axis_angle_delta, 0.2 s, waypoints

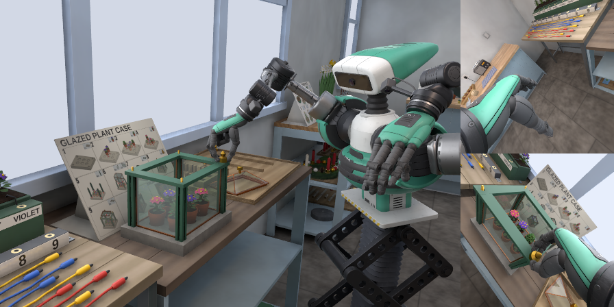R 529 -9 208, 0 1 -100, 96 -27 0, 17, tips 15 31 124, 24 63 125, 6 63 124, -10 42 56, -22 42 51. L 299 485 302, 0 1 -100, -91 -42 0, 96, tips 15 12 123, 21 -106 124, 4 -106 125, -13 -107 122, -28 -104 102. Base. Camera 753 1176 550, -19 -94 -26, -98 19 5

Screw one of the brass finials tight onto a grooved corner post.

right position: 0.1 0.0 0.2; rotation: -0.02 0.01 -1.00 30.6; gripper: 0.2; thumb: 0.3 1.7 -0.6; index: -0.2 -1.0 -0.3; middle: 0.0 -0.7 -0.3; ring: 0.0 0.0 0.0; little: 0.0 0.0 0.0
left position: 0.0 0.0 0.0
